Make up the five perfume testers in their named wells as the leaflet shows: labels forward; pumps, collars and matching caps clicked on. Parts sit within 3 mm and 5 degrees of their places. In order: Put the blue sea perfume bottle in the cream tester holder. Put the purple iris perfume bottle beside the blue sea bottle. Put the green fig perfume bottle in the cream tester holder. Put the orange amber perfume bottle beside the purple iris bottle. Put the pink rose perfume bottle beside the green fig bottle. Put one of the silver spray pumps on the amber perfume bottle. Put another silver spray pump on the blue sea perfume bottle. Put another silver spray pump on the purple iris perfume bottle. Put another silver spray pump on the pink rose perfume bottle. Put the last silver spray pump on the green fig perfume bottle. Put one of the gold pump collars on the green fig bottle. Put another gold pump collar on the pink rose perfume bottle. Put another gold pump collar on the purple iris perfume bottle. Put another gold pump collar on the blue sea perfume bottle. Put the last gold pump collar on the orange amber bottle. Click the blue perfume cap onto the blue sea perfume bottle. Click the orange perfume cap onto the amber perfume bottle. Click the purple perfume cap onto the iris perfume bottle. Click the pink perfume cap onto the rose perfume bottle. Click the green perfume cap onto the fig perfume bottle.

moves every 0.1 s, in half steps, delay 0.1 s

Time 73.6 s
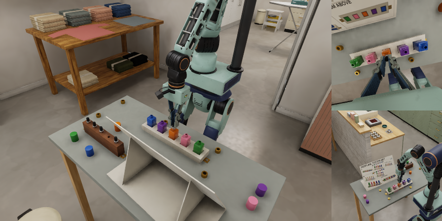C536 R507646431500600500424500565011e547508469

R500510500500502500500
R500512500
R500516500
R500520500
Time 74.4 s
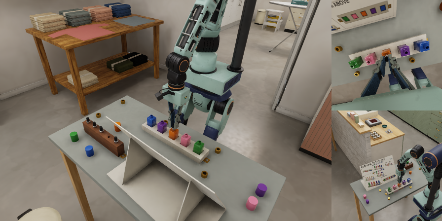C536 R506648431500600500424500565011e546509468

hold
hold
hold
R500498500500500500522
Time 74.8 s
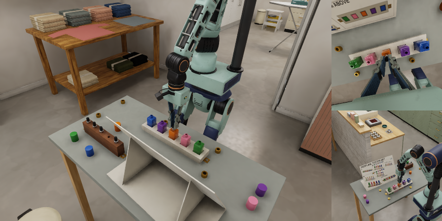C536 R506648430500600500424500565011e546509468

hold
hold
R500500500
hold
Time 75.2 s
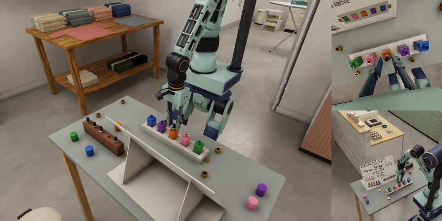C536 R506648431500600500424500565034e546509469

hold
R500496500
R500480500
R494464501
R467462503
